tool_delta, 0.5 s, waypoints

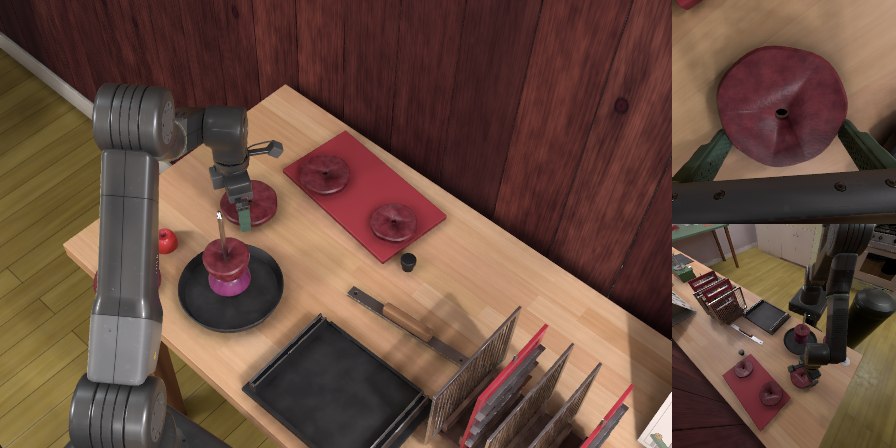R -196 1401 1137, 0 100 0, 32 0 -95, 108. Base. Camera 1420, 0 79 61, 100 0 0

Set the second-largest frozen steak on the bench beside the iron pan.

R501500505500500500502 B500500500
